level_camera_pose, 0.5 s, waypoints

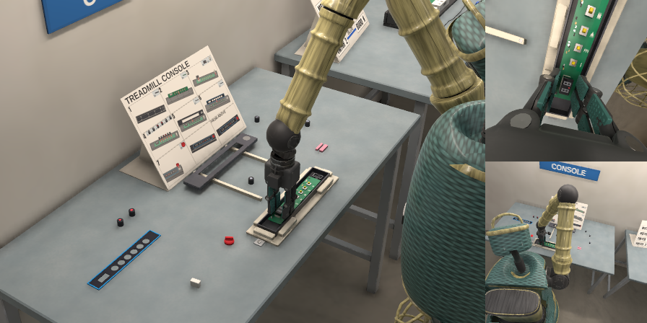R 103 1120 1397, 1 100 1, 84 0 -54, 30. Base. Camera 1171, 0 57 82, 100 0 0
R526780599501600501584500446030 B500500500

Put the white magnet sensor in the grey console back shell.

R525776598501600501584500446040
